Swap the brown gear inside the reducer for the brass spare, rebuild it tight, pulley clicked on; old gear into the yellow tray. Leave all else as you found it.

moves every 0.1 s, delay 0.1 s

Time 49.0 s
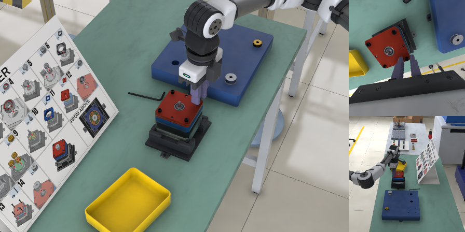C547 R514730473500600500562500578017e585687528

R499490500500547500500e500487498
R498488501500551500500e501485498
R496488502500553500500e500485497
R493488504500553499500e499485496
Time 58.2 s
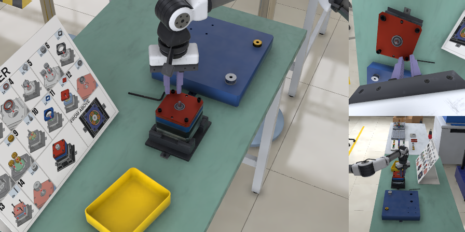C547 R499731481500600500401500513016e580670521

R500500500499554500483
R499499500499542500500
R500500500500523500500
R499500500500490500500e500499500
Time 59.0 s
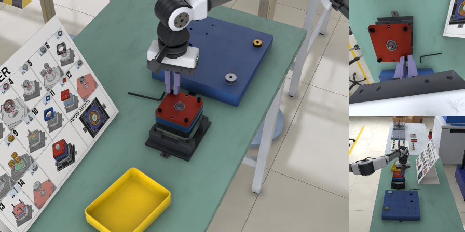C547 R499731481501600500401501516007e580670521

R500501500500443501500
R500501500501443500500e499509502
R500501500501443500500
R501501500500443500500e499509502
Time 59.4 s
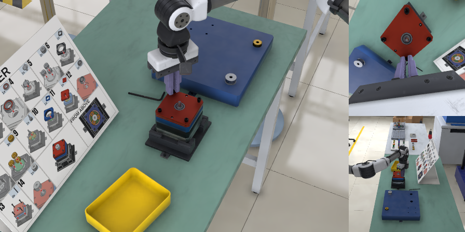C547 R498731481500600500427500431007e580675522

R501501500500443500500
R501501500500443500500e500508502
R501501501500443500500
R501501501500443500500e499507501
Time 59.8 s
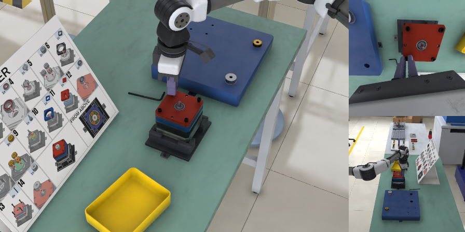C547 R498731481500600500500500400007e579679523

R501501501501443500500
R501501501501443500500e500506501
R501501501501443500500
R501501502500443500500e500505501
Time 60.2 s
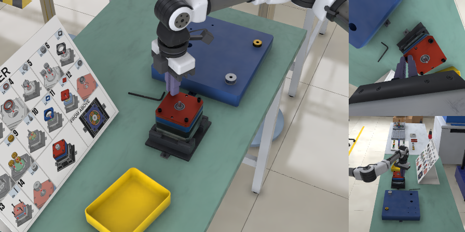C547 R498731481500600500566500425007e579681523

R501501502500443500500
R501501502501443501500e500504501
R501501502501443501500
R501501502501443501500e500504501
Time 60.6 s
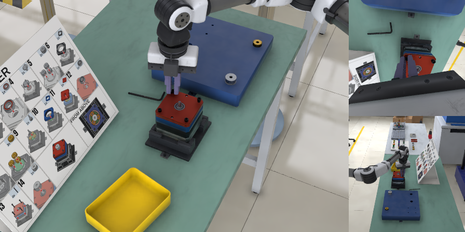C547 R499731481500600500600500497007e579683523

R500501502501443500500
R500501502501443500500e500502500
R500501502501443500500
R500501502501443501500e500505501
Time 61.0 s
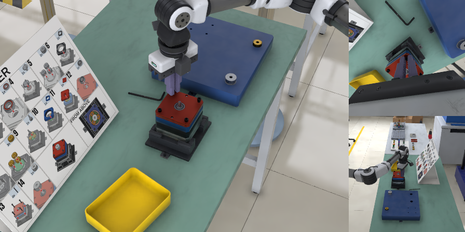C547 R499731481500600500563500578007e578686523

R500501502500443501500
R500501502500443501500e499503500
R500501502500446500510
R500501501501458500500
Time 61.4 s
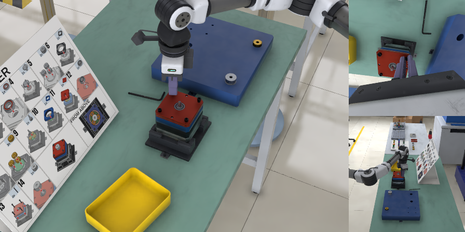C547 R499731481500600500497500600007e578687523

R500501501500473501500e499501500
R500501500500487501500
R500500501500495500500
hold
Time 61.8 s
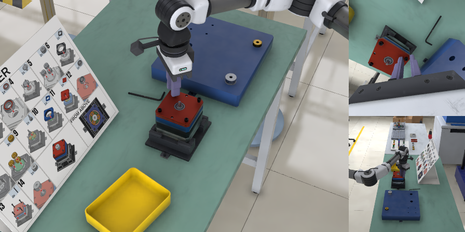C547 R499731481500600500463500593017e578688523

hold
hold
hold
R500500500500523500500
R500500500500546500500e502496501
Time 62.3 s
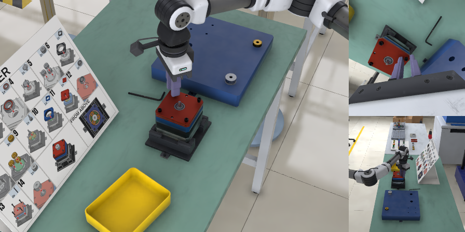C547 R499731481500600500473500596017e578688523

R500500500500557500500
R500499500500557500500e501494500
R500500499500557499500
R500500500500557499500e500494499
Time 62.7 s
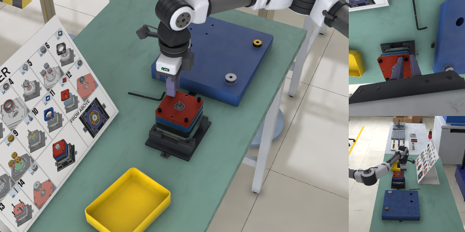C547 R499731481500600500552500586017e578686523

R500501500500557500500
R500500500500558500500e501495500
R500500500499558500500
R500499500500557500500e501494500
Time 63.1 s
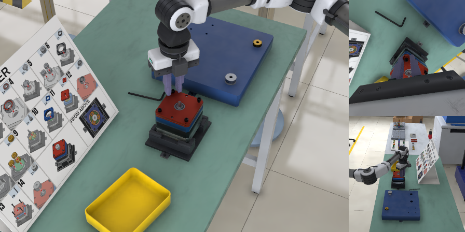C547 R499731481500600500595500530017e579685523

R500500500500557499500
R500500500500557499500e499492498
R500501500499557500500
R500500500500557500500e502493500
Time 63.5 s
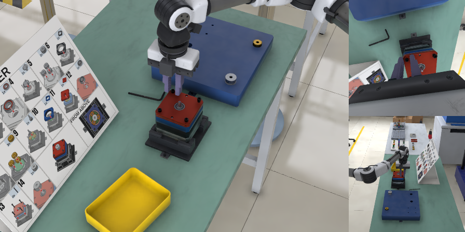C547 R499732481500600500582500443017e579682523

R500500500500557500500
R500499500500557500500e501492499
R500500500499558500500
R500499500499558500500e501491499
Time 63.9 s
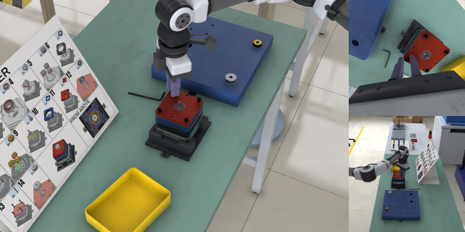C547 R499731481500600500524500403017e579680523

R500500500499557499500
R500500500500557499500e501490498
R499500500500557500500
R499499500500557500500e502489498
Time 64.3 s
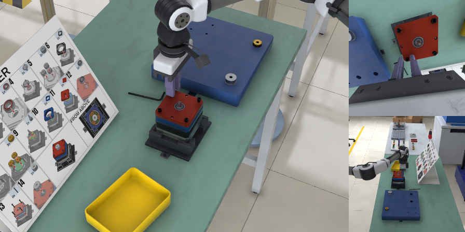C547 R499731481500600500445500416017e580677522

R500500500499557500500
R500500500500557500500e502489498
R501501500500557499500
R500500500500557500500e501489497
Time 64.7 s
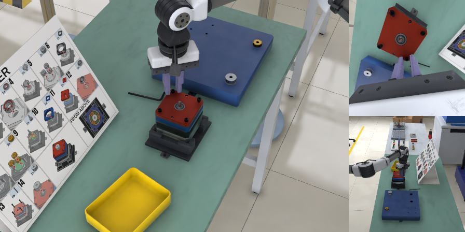C547 R499732481500600500402500482017e580673522

R500500500499558500500
R500499500499555500482e502488497
R500499500500542500500
R500500500500523500500
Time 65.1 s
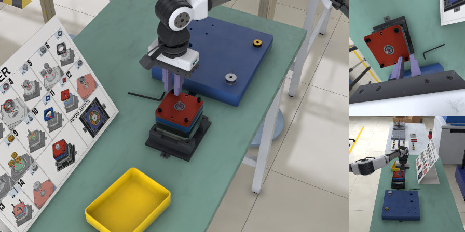C547 R499731481500600500418500558017e581669521

R500500499500491500500
R500500500500461500500e499507502
R500500500500446500500
R500500500500443501500e499510503
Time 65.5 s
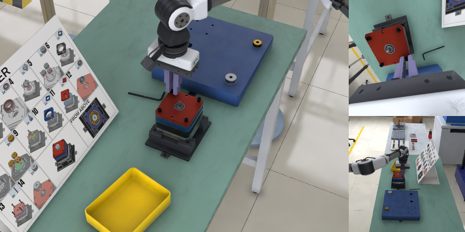C547 R499731481500600500407500537008e581669521

R500500500500443501500
R500500500500443500500e499509502
R500500500501443500500
R500500500501443500500
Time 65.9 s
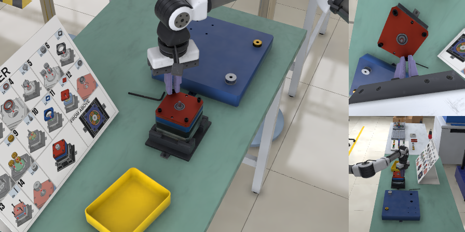C547 R498731481500600500414500448008e580674522

R501500500500443500500e499509502
R501500500500443500500
R501500500500443500500e500508502
R501500501500443500500e499507501
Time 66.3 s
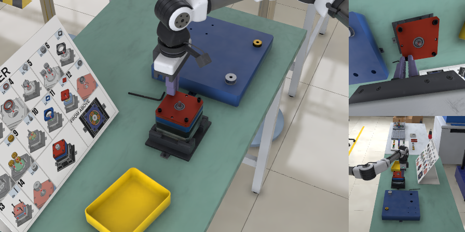C547 R498731481500600500469500405008e580677522

R501500501500443500500
R501500501500443500500e499507501
R501500501501443500500
R501501501501443500500e500506501
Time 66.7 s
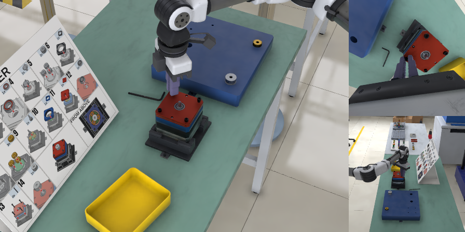C547 R498731481500600500557500418008e579681523

R501501501501443500500
R501501502501443500500e501503501
R501501502500443500500
R501501502500443500500e501503501
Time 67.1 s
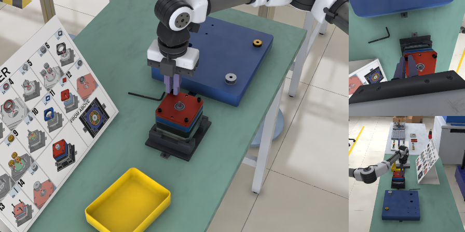C547 R499731481500600500599500485008e579684523

R501501502501443501500
R500501502501443501500
R500501502501443500500e499504500
R500501502501443500500
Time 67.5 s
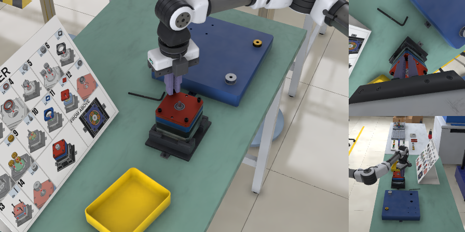C547 R499731481500600500584500554008e578686523

R500501502501443501500e499503500
R500501502500443501500
R500501502500443500500e500501500
R500501501501445500510
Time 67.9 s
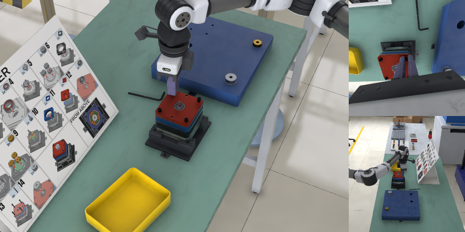C547 R499731481500600499508501600008e578687523

R500501501501458501508
R500501501500473500500
R500501501500487500500
hold
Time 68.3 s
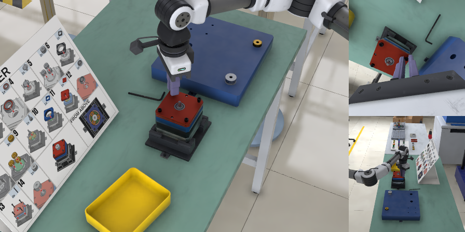C547 R499731481500600500465500594018e578688523

hold
hold
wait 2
R500500500500522500500e501494500
R500500500500545500500
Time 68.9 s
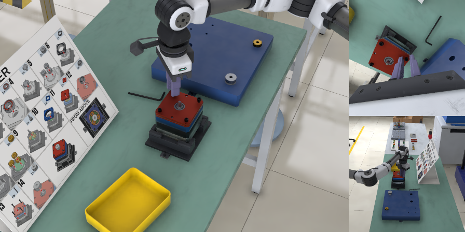C547 R499731481500600500466500594016e578689523

R500499500500556500500
R500500500500557499500e499497499
R500500500500557499500
R500500500500557500500e501494500
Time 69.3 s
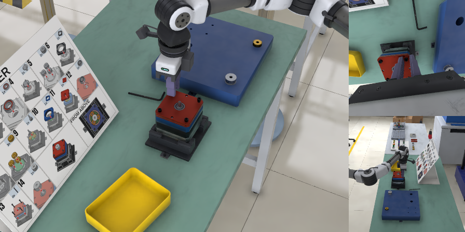C547 R499731481500600500543500590016e578687523

R500500500500557500500
R500500500500557500500e501494500
R500500500499557500500
R500500500500557500500e501494500
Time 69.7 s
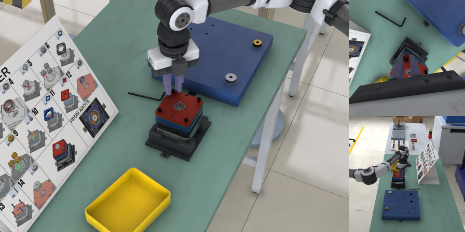C547 R499731481500600500598500521016e579685523

R500500500500557499500
R500499500500557499500e501492499
R500500500499557500500
R500500500500557500500e502493500
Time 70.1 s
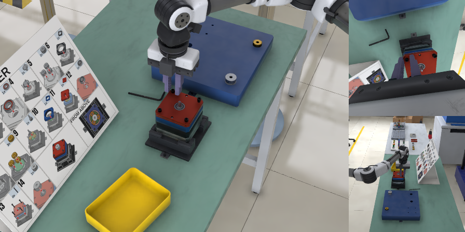C547 R499731481500600500587500451016e579683523

R500500500500557500500
R500500500500557499500e501492499
R500500500499557500500
R499499500500557500500e502491499
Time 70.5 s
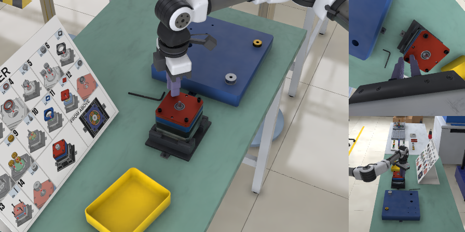C547 R499731481500600500524500403016e579680523

R500500500500557500500
R500500500500557499500e501491498
R500500500499557500500
R500499500499557500500e502491499
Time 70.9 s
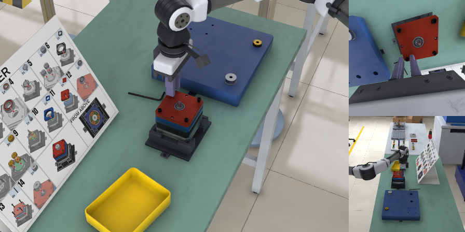C547 R499731481500600500438500422016e580676522

R500500500499557500500
R500500500500557500500e502489498
R500500500500557500500
R500500500500557499500e501489497
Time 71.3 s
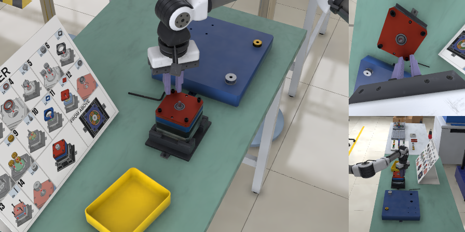C547 R499731481500600500400500492016e580672522

R499500500499557500500
R500500500500555500483e501488496
R500500500500542500500
R500499499500523500500
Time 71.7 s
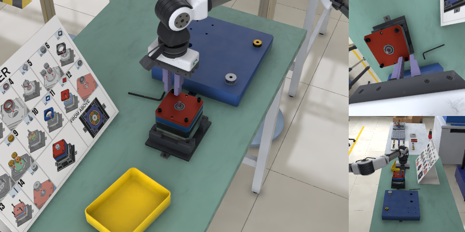C547 R499731481500600500421500561014e581668520

R500500500500491500500
R500500500500461500500e499507502
R500500500500446500500
R500500500500443500500e499510503
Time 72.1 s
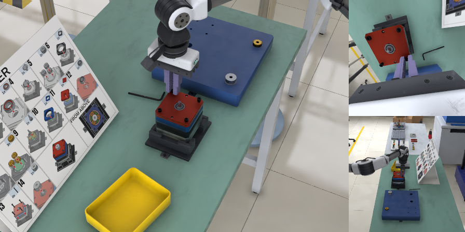C547 R499731481500600500403500526008e580671521

R500500500500443501500
R500500500500443501500e499510503
R500500500500443500500
R501500500500443500500e499509502
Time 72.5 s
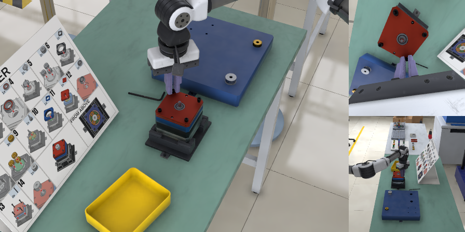C547 R498731481500600500415500448008e580675522

R501500500500443500500
R501500501500443500500e499506501
R501500501500443500500
R501500501501443500500e500505501
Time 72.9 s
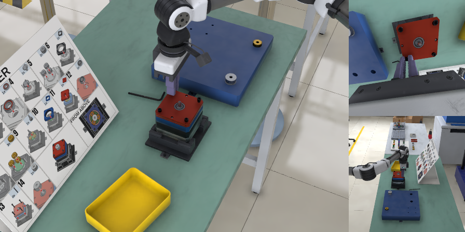C547 R498731481500600500470500405008e579678523

R501500501501443500500
R501500501501443500500e500506501
R501500501500443500500
R501500501501443500500e500506501
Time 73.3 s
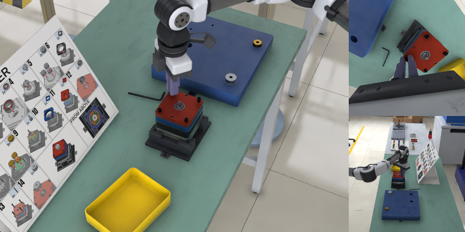C547 R498731481500600499558500418008e579682523

R501500501501443500500e501503501
R501500501501443500500
R501500502500443500500e500506501
R501500502500443501500
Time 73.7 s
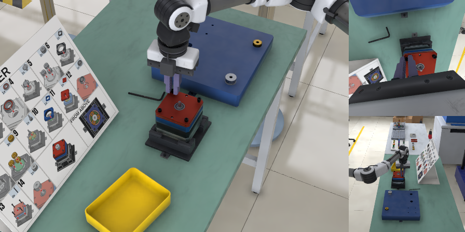C547 R498731481500600500597500476008e578683523

R501500502501443501500e501502501
R501500502501443501500
R500501502501443500500e498503499
R500501502501443500500
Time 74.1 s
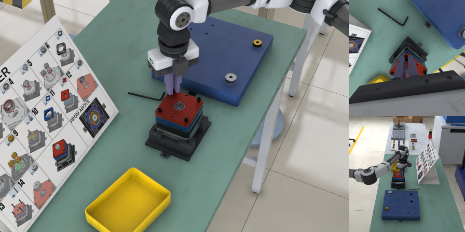C547 R499731481500600500584500555008e578685523

R500501502501443500500e500502500
R500501502501443501500
R500501501500443501500e501502501
R500501501500445500510
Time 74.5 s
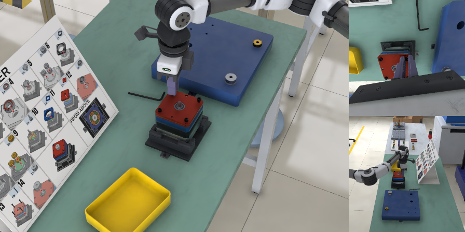C547 R499731481500600500507500600008e578687523

R500501501501458500509
R500501501501473500500
R500501501500487500500
hold
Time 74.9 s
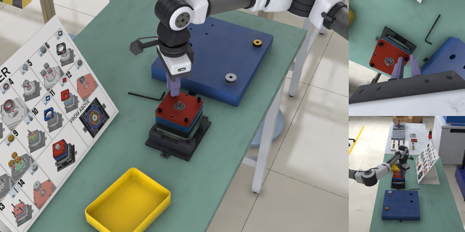C547 R499731481500600500464500593017e578689523

hold
R500500500500500500500
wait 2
R500500500500523500500e502495501
R500500500500545500500
R500499500500556500500e501494500
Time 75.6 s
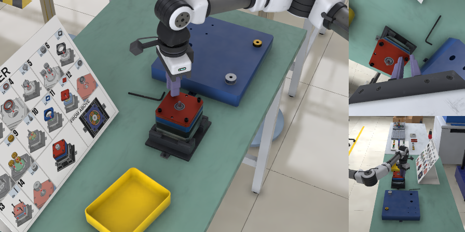C547 R499731481500600500473500596017e578688523

R500500500500557500500
R500500500500558499500e501496500
R500500500500557499500
R500500500500557500500e501494500
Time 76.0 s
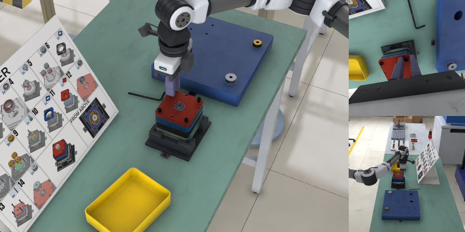C547 R499731481500600500552500586017e578686523

R500500500500557500500
R500499500500557500500e501495500
R500499499499557500500
R500500500499557500500e501494500
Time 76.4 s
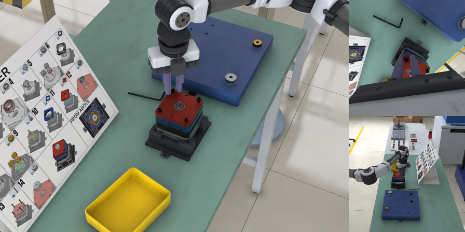C547 R499731481500600500599500511017e579684523

R500501500500557499500
R500500500500557499500e501492499
R500500500500557500500
R500499501500558500500e502493500
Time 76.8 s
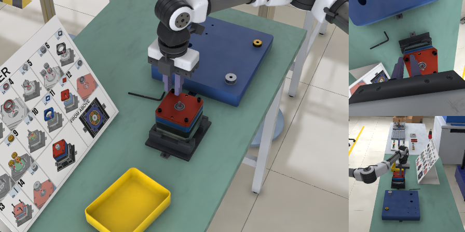C547 R499731481500600500582500443017e579682523

R500500500499557499500
R500500500499557499500e501493499
R500500500500557500500
R500499500500557500500e503491500
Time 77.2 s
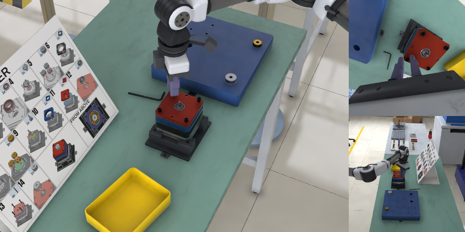C547 R499731481500600500515500401017e579680523

R500500499500557500500
R500500500500557500500e500491498
R500500500500557500500
R500500500499557500500e501490498
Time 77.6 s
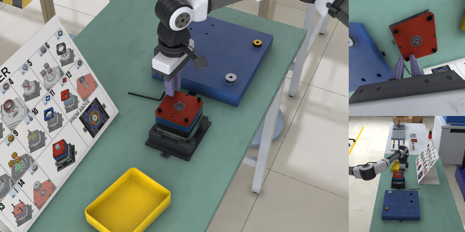C547 R499731481500600501430500428017e580676522

R500500500499557500500
R499500500500558500500e502490498
R500500500500558499500
R500500500499557500500e501488497
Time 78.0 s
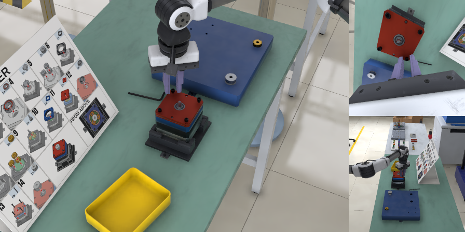C547 R499731481500600500400500492017e580673522

R500500500499554500483
R500500500500542500500
R500500500500524500500
R500500500500491500500e500500500
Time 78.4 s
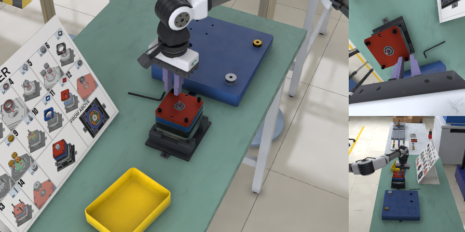C547 R499731481500600500424500564009e581669520

R500500500500461500500
R500500500500445500500e499508502
R500500500500443501500
R500500500500443501500
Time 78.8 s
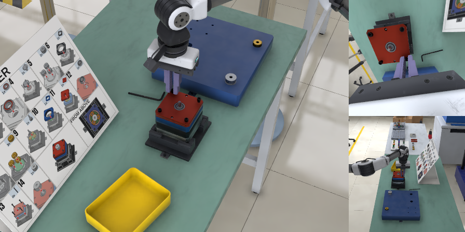C547 R499731481500600500404500526008e580671521

R500500500500443500500e499512503
R501500500501443500500
R501500500500443501500e500507502
R501500500500443500500
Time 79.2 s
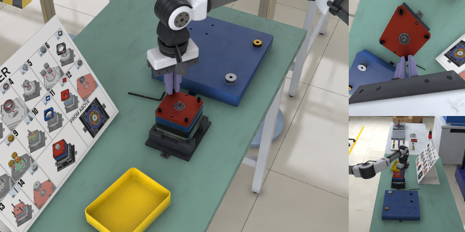C547 R498731481500600500415500448008e580675522

R501500500500443500500e499507501
R501500501501443500500
R501500501501442500500e499506501
R501500501501442500500
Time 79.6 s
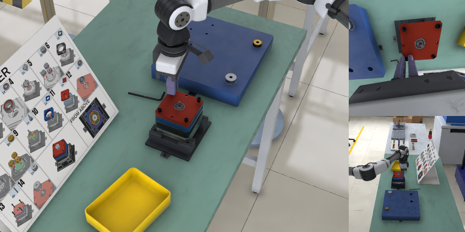C547 R498731481500600500480500402008e579679523

R501500501500443500500e499507501
R501501501501443500500
R501501501501443500500e499504500
R501501501501443500500
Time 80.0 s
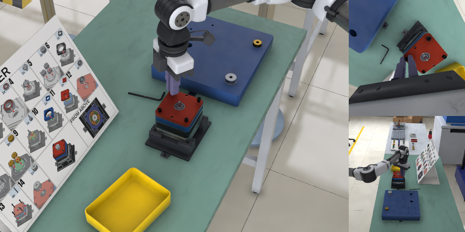C547 R498731481500600500558500419008e579682523

R501501501501443500500e499504500
R501501501501443500500
R501501502501443500500e499504500
R501501502500443500500
